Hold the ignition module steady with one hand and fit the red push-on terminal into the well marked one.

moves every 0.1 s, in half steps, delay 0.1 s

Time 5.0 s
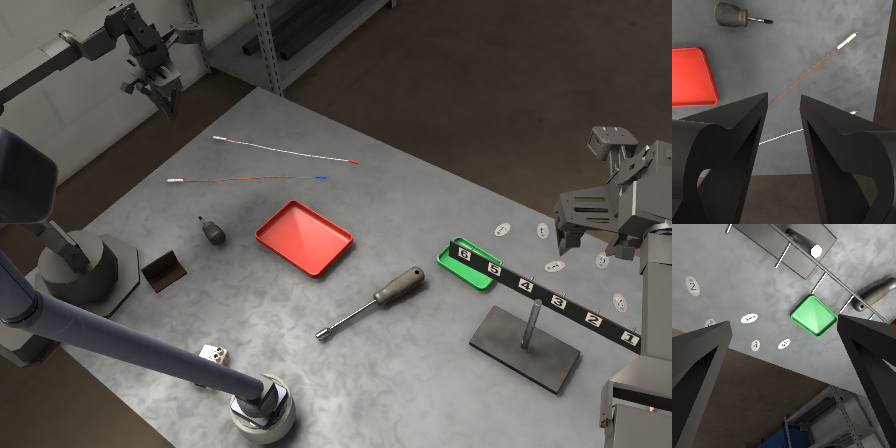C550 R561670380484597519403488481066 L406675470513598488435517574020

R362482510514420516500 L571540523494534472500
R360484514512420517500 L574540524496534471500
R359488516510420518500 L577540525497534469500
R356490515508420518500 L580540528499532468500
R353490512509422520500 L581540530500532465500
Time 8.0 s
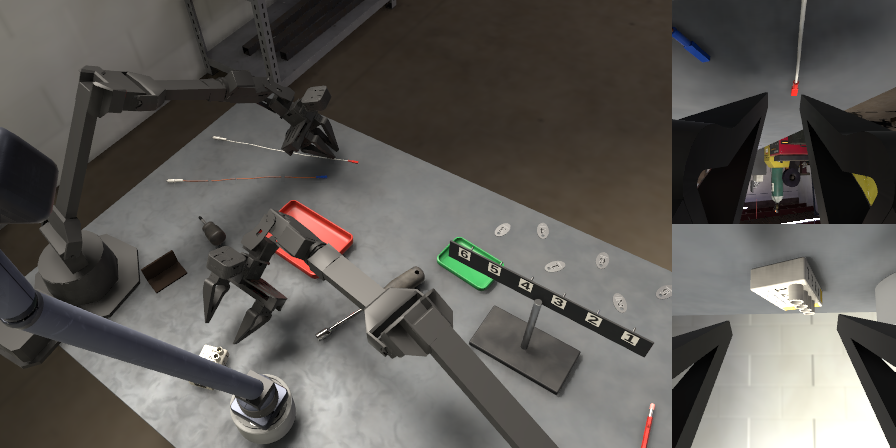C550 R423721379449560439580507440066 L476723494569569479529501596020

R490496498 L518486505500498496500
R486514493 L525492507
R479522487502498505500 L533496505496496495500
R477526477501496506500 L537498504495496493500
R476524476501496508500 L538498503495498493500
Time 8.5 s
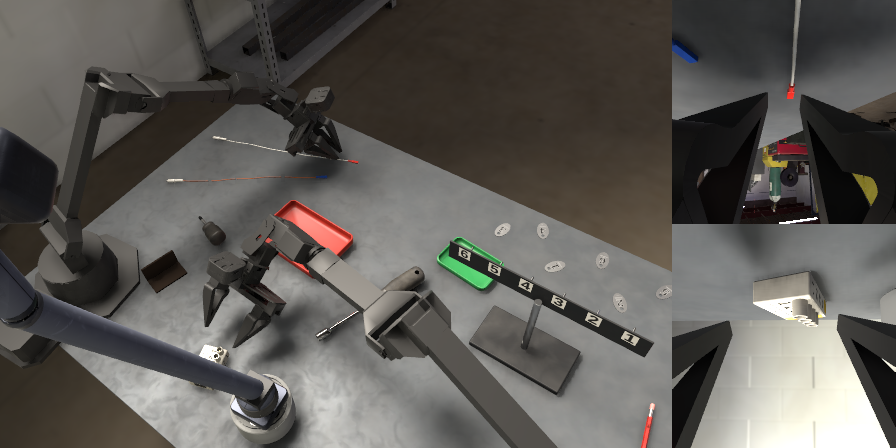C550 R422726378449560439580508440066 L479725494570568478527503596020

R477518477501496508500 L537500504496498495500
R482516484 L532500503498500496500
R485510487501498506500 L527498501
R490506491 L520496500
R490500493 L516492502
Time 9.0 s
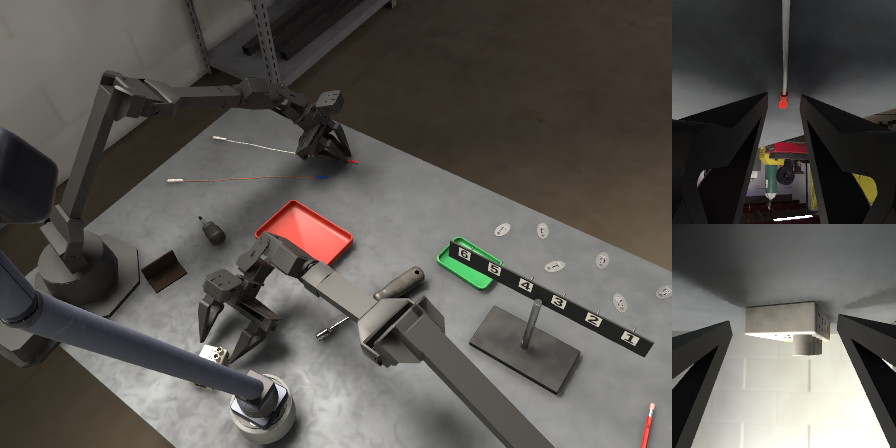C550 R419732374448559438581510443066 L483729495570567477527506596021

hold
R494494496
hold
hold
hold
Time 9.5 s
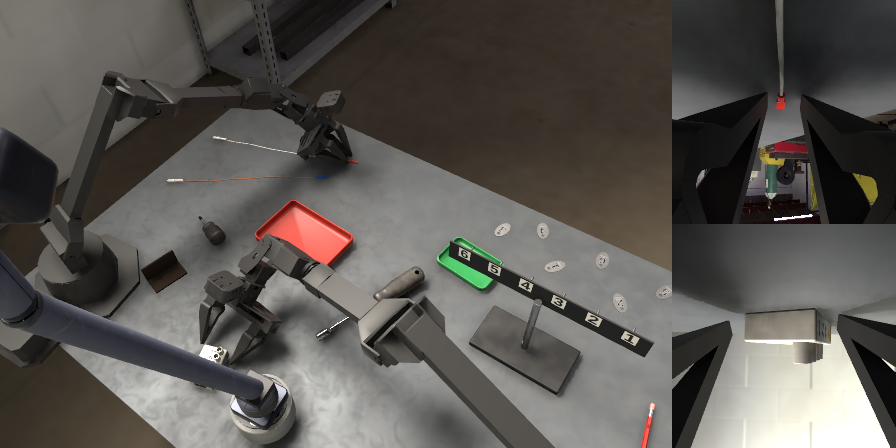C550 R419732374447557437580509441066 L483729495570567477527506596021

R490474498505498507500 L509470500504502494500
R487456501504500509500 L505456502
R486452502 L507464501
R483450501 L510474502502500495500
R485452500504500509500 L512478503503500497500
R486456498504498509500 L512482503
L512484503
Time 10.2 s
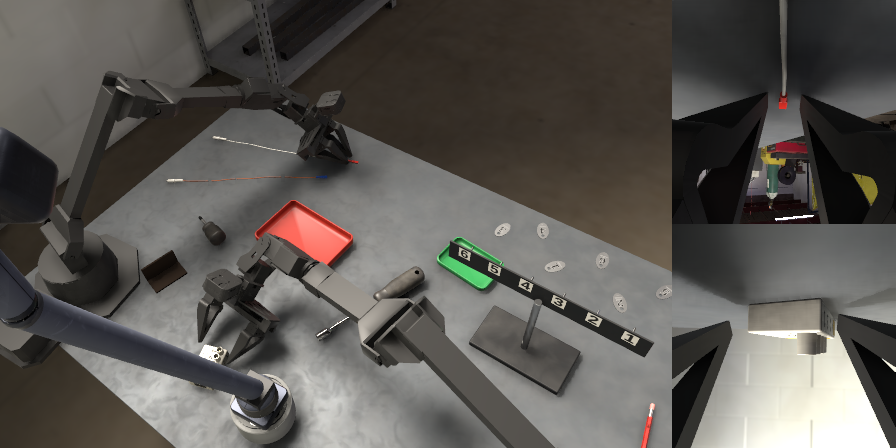C550 R418731374447557437580510441066 L483729495570567476527506596020

L512488501
hold
hold
hold
R493468499501500506474 L509486500501502497480
R495472498 L507488497
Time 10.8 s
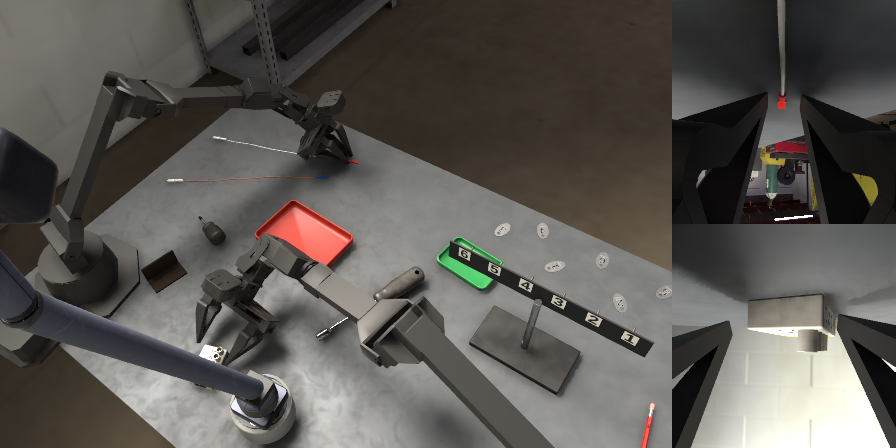C550 R418730374447557437580511441066 L483729495570567476527506596021

R497474497
R496470500502500505500
hold
hold
R496464511504506505500 L504460505502496495500
R503464521502512505500 L501432506501492493500
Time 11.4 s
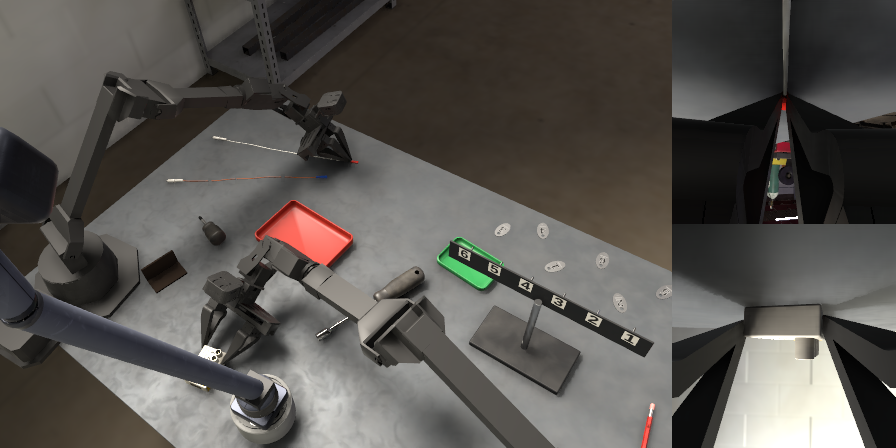C550 R418731373446555436580510441047 L483729494570567475528507596003

R511462535505522507490 L493392505496484491500
R522462549507532506500 L485350505493476488500
R533460564509542505500 L463324501484462488500
R538462571509550505500 L442318493474452490500
R539462570510556507500 L426322485464444492500
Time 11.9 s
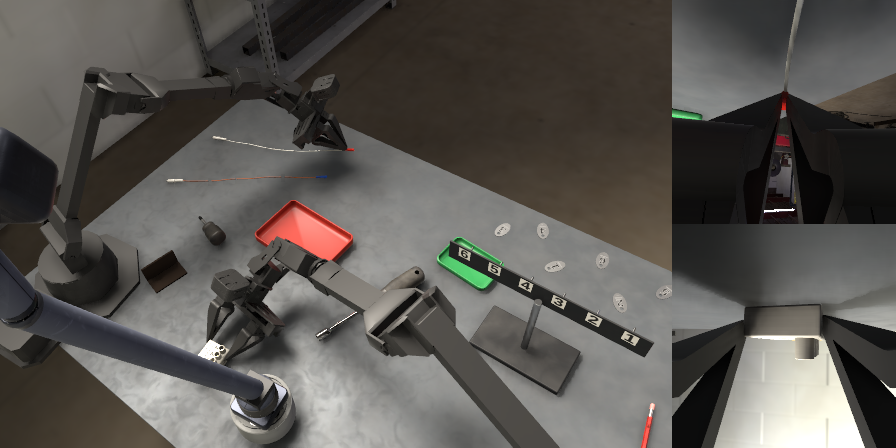C550 R421731378437556446570510429047 L480713493574564480513516598003

R537462565510560507500 L418332482458442490500
R536462556510560507500 L413340481458440488500
R537462554509560505500 L411346480459440485500
R535462550507560506500 L408348475457442482500
R534462546507560506500 L409350466455444478500
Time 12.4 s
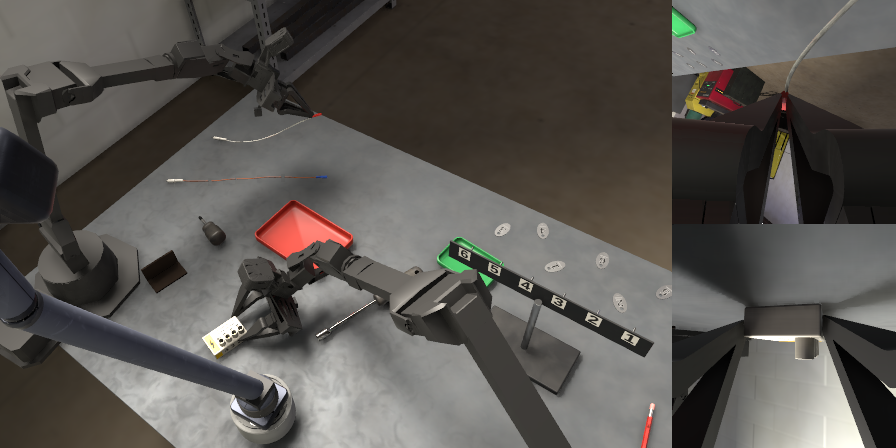C550 R428731387422556473541512409047 L465688490581558491478544587003

R530462544507560506500 L407358453454446474500
R528464540507558506500 L406368441453448473500
R523464533507556506500 L411382421453456473500
R520466526504550505500 L418396407455462472500
R517466523504546505500 L426412401459472472500
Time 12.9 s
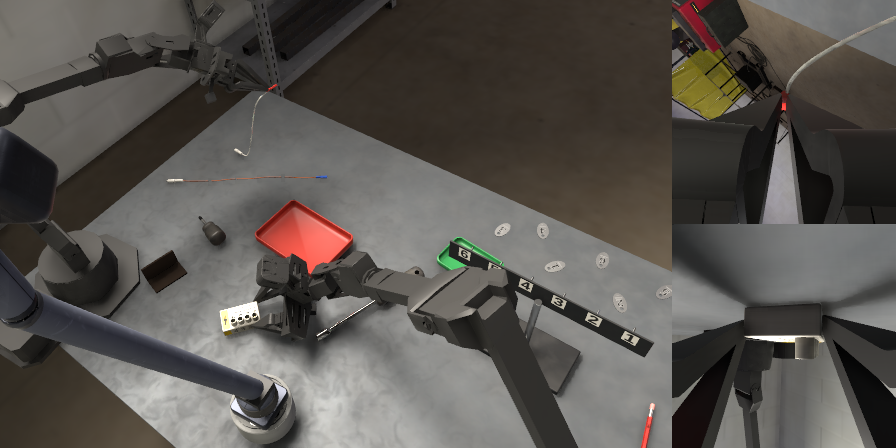C550 R435730394418556509499514401047 L445662478590544506459577549003

R516468521503542503500 L438424403464478472500
R516470521503536503500 L449436413470486476500
R513470520503530501500 L462444427475490478500
R509472516503520503500 L476460450485494485500
R506472513503512503500
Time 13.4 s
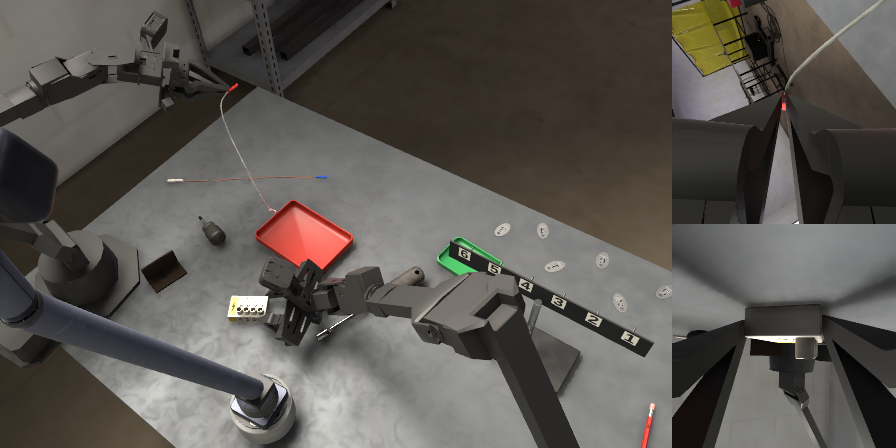C550 R438730396423557528474513404047 L434650461594532509467592522003

hold
hold
L497490497
hold
hold
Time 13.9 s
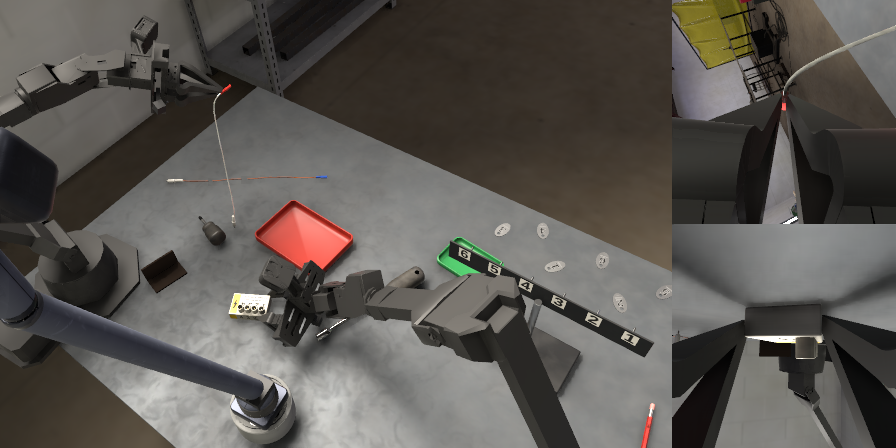C550 R438730396423556530472513405047 L433649459595530509468593519003

hold
hold
hold
hold
hold
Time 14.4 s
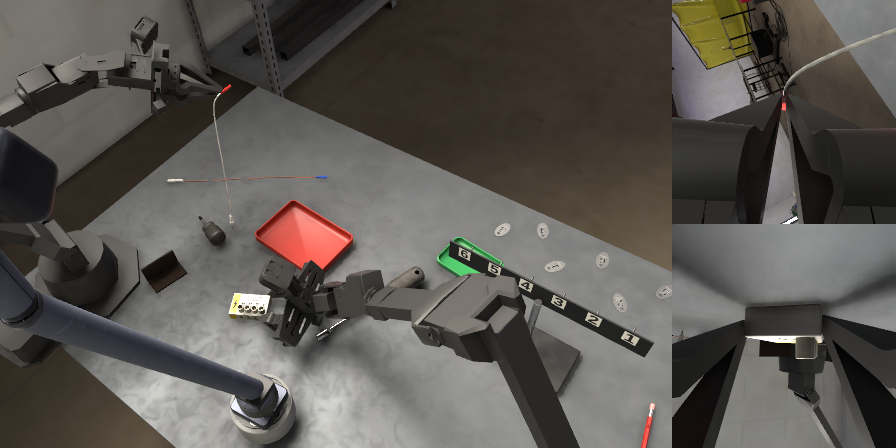C550 R438730396423557530472513405047 L433649459595530509468593519003

hold
hold
hold
hold
hold
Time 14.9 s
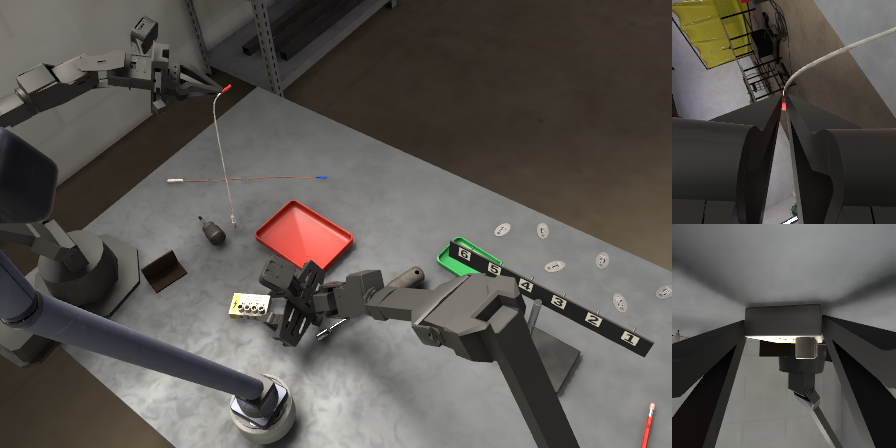C550 R438730396423557530472513405047 L433649459595530509468593519003

hold
hold
R500472511 L491510480488498499500
R498474510 L482532460473498499500
R496476511 L473556433455496502500
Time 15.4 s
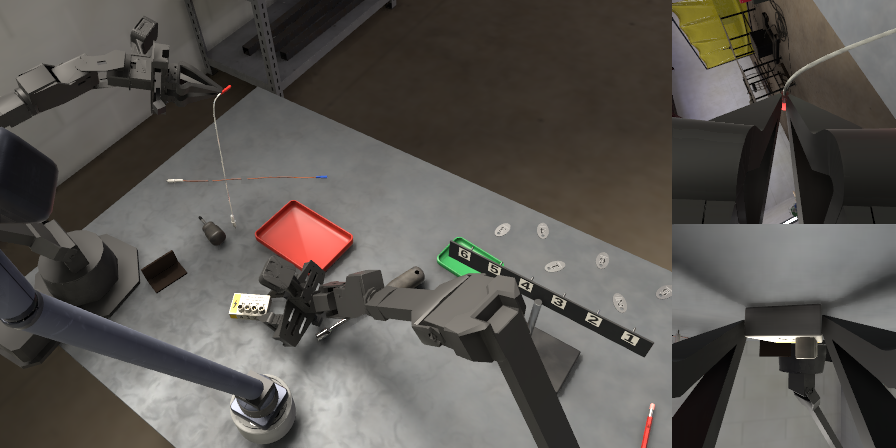C550 R438730396423557530472513405047 L433650458595531509468593516003

R497478512 L467574416443496505500
R497480512 L462588403437496510500
R497484512 L459600398432498515500
L460608395432500519500
R496486511501502502500 L467612394430502524500
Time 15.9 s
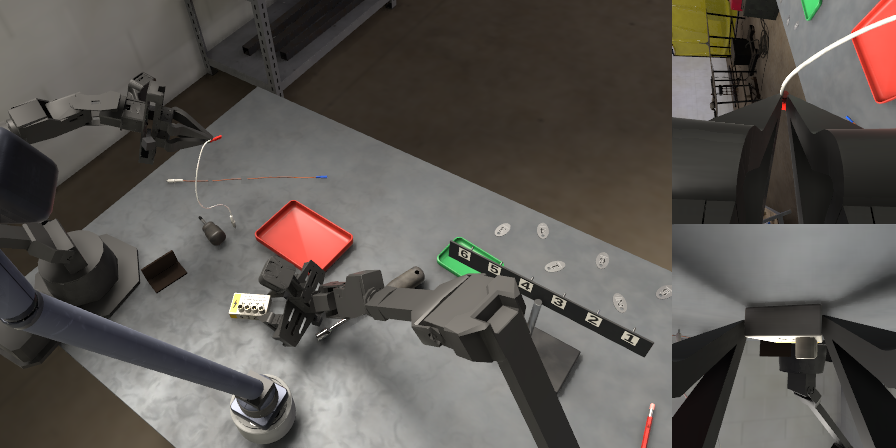C550 R438730397423556531472514405046 L426668441592539497462589474003

R496488511 L479612398431504532500
R496490511 L492608403434504538500
L510602413439506546500
L525598422444508551500
R498492510 L539592430450508555500
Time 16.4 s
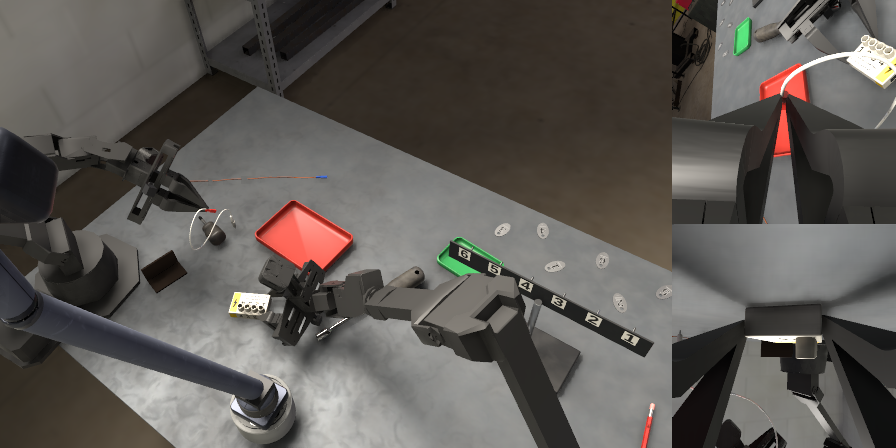C550 R438730397424557531471512405046 L424690422580554473442554439003

L554582439456508554500
L558572444464508548500
R497494508 L555568445473510543500
L545560454482510534500
R497496508 L536550462489510525500
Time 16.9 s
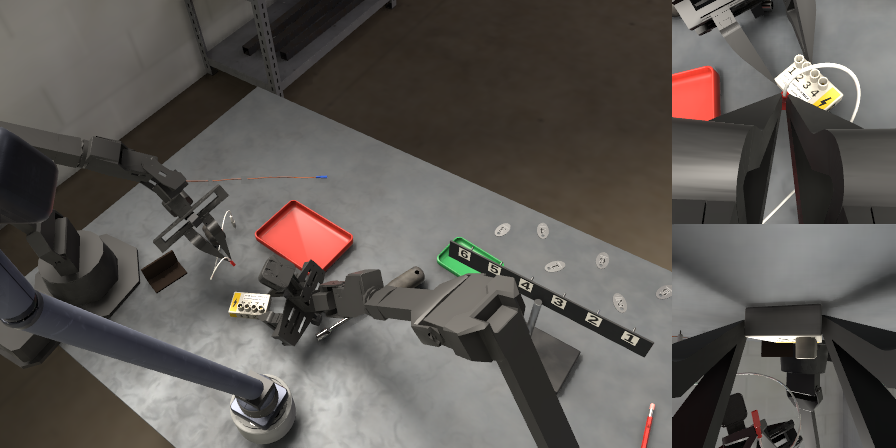C550 R438730397424556531471512405046 L432709410554569452427511433003

L527530477493506514500
R499496507 L519512487
L513498494
hold
hold
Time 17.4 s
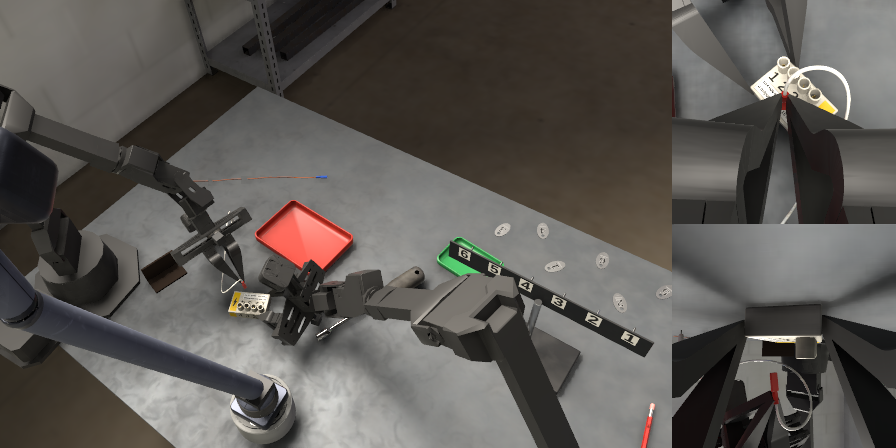C550 R438730397423556531470512405046 L435715406546572447424501435003

L522492486495502493500
L534496474490504491500
L545498463484506489500
L546498460483506490500
L539500465485504491500
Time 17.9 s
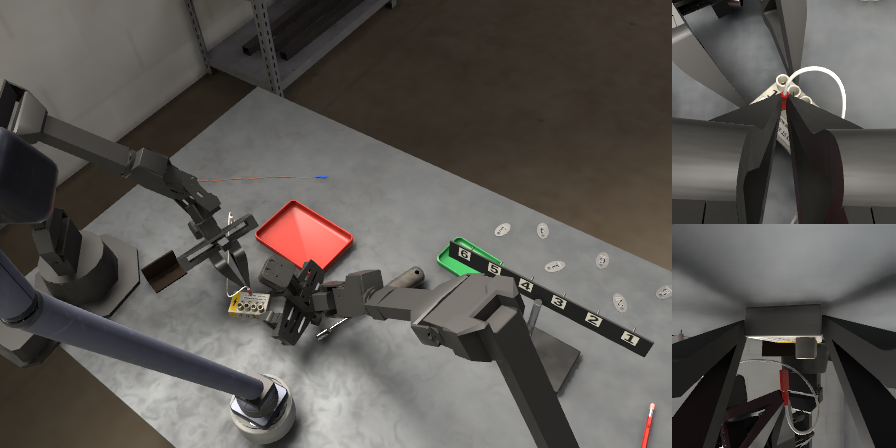C550 R438730397423556531470512405046 L439717402546567442422500438003

L528502475489502496500
L520500485
hold
hold
hold
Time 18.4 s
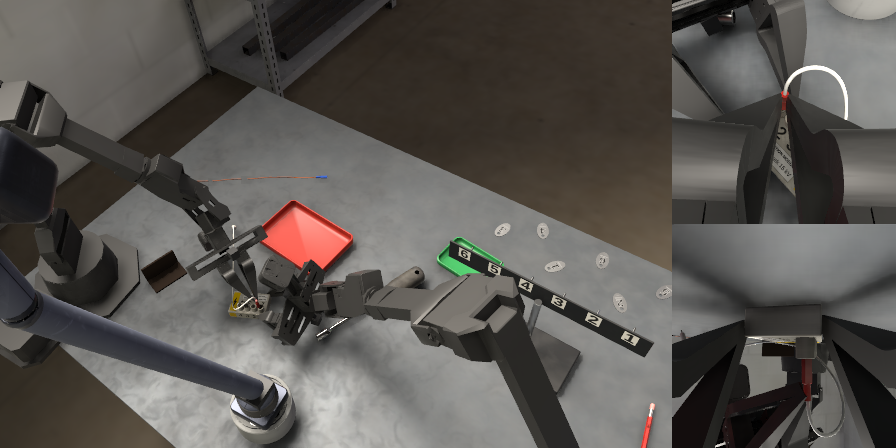C550 R438730397423556531470512405046 L442718399546564439422497438003

hold
hold
hold
hold
hold
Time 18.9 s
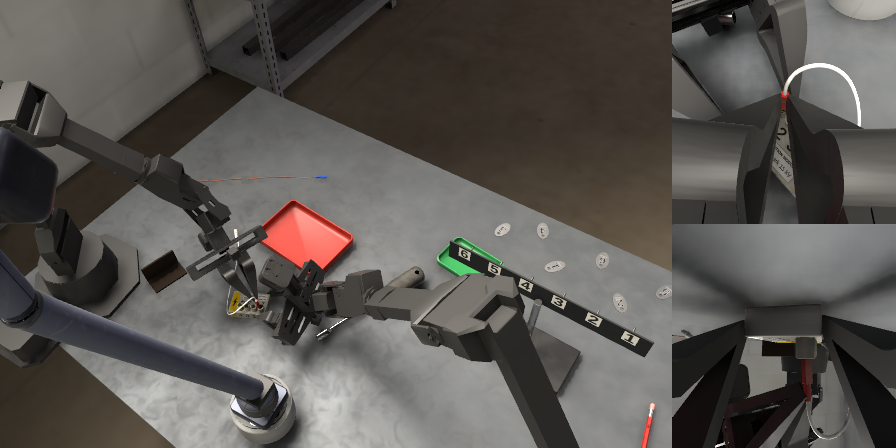C550 R438730397423556531470512405046 L442718399546564439422497438003

hold
hold
hold
hold
hold
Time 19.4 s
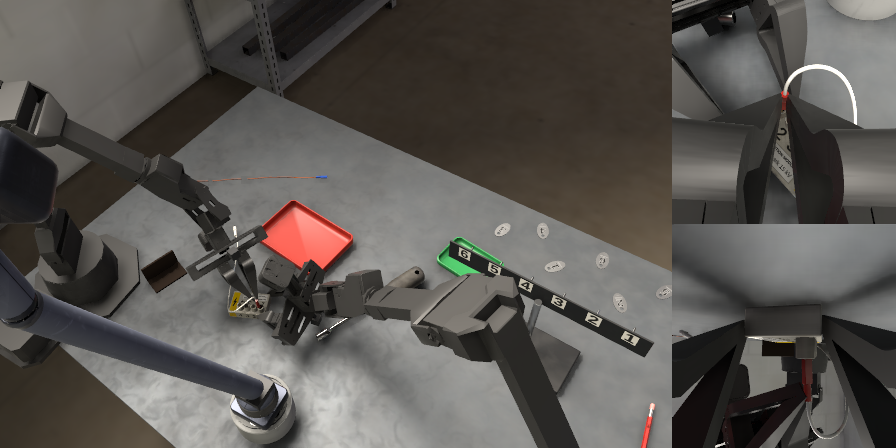C550 R438730397423556531470512405046 L442718399546564439422497438003

hold
hold
hold
hold
hold
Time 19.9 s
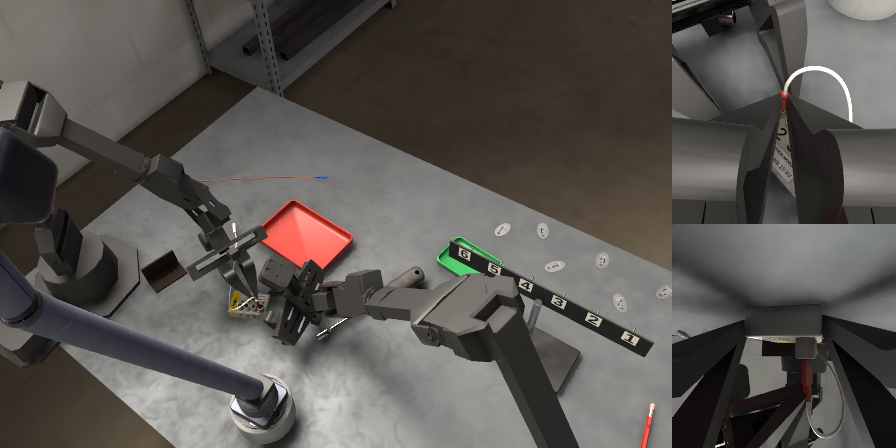C550 R438730397423556531470512405046 L442718399546564439422497438003

hold
hold
hold
hold
hold
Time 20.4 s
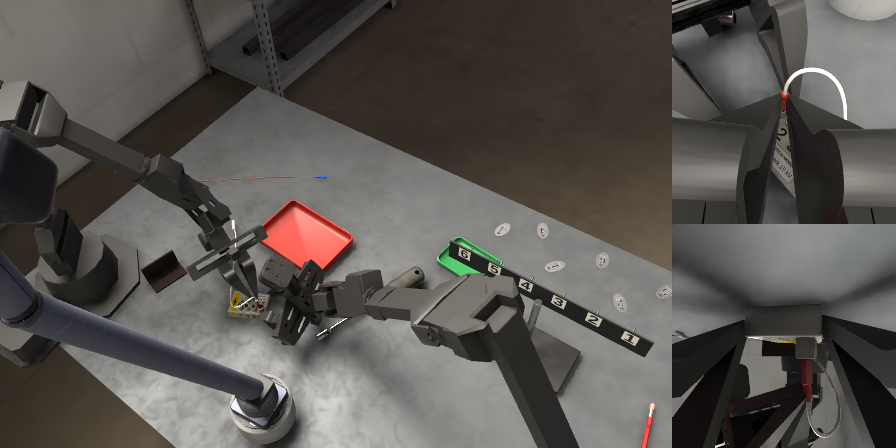C550 R438730397423556531470512405046 L442718399546564439422497438003

hold
hold
hold
hold
hold
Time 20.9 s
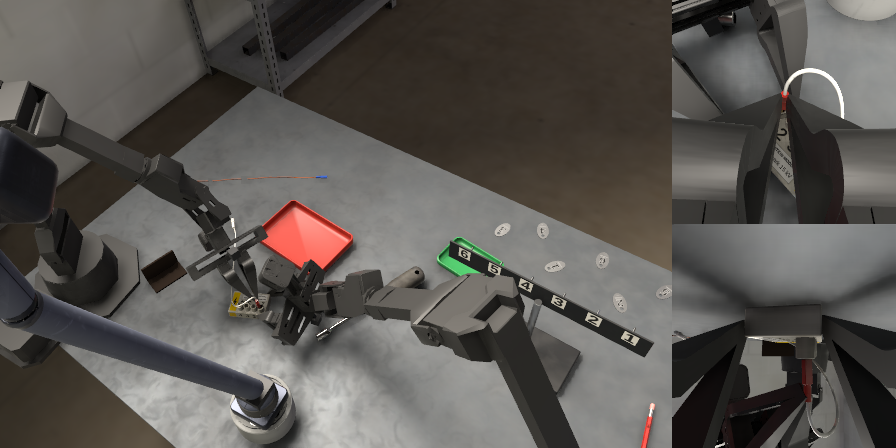C550 R438730397423556531470512405046 L442718399546564439422497438003

hold
hold
L512484501499500494500
L512480503501500493500
L512484503
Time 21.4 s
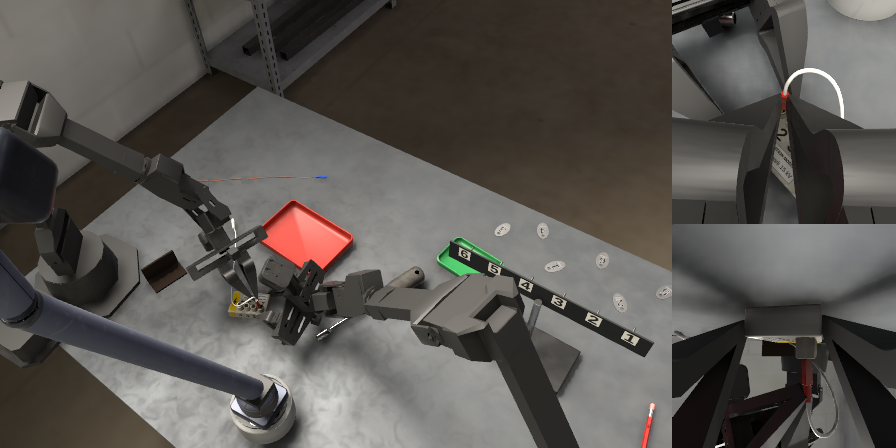C550 R438730397423556531470512405046 L442718399546564439421497438003

L512492503500498496500
L512494503501498497500
L512496503499498498500
L511498504
L511496504500500500500
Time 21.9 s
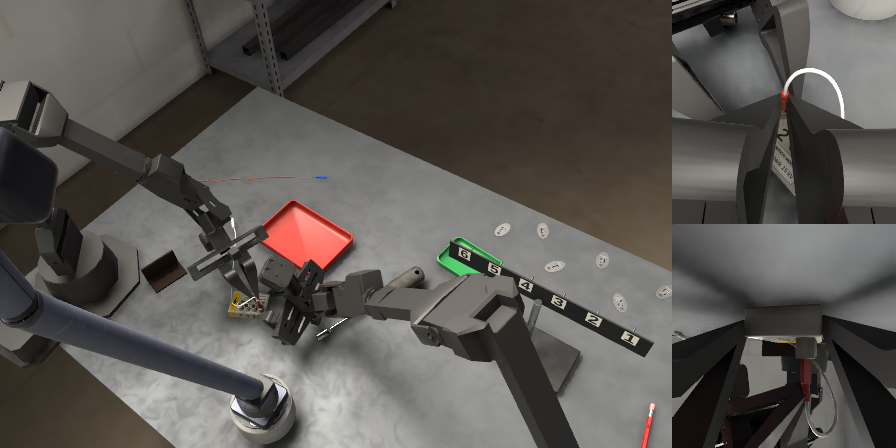C550 R438730397423556531470512405046 L442719399546564439422497438003

L511494504
hold
hold
hold
hold
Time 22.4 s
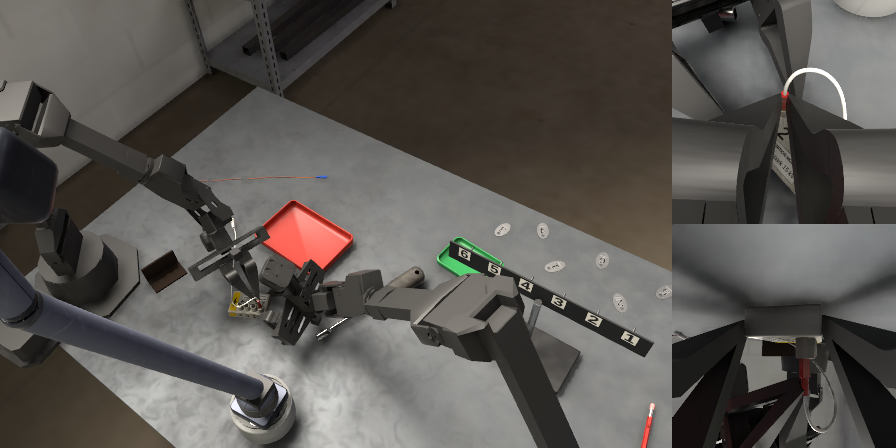C550 R438730397423556531470512405046 L442719399545565439421497438003

hold
hold
hold
hold
hold
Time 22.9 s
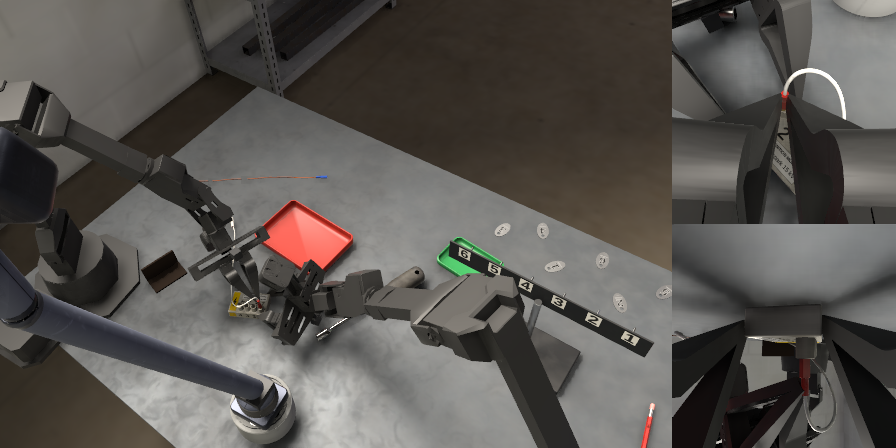C550 R438730397423556531470512405046 L442719399545565439421497438003

hold
hold
hold
hold
hold
hold
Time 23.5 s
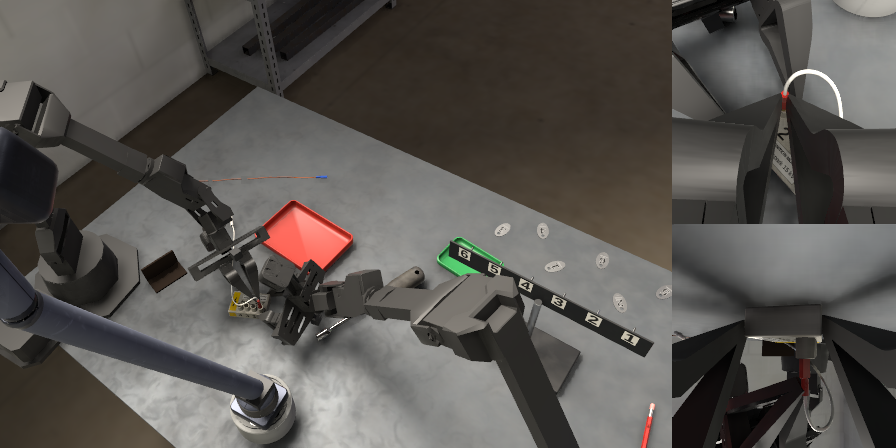C550 R438730397423556531470512405046 L442719399545565439421497438003

hold
hold
hold
hold
hold
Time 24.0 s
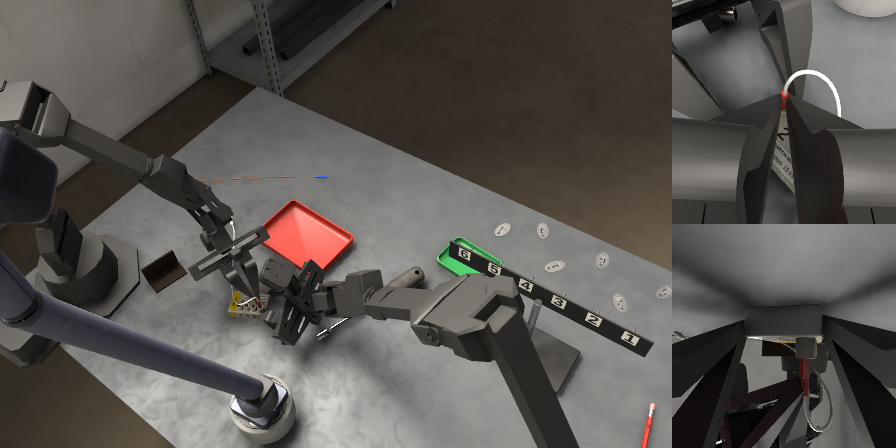C550 R438730397423556531470512405046 L442719399545565439421497438003

hold
hold
hold
hold
hold
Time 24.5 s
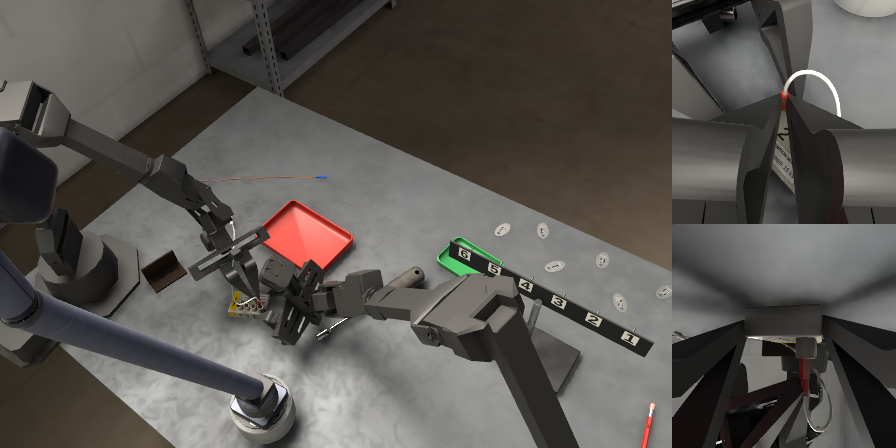C550 R438730397423556531470512405046 L442719399545565439421497438003

hold
hold
hold
hold
hold
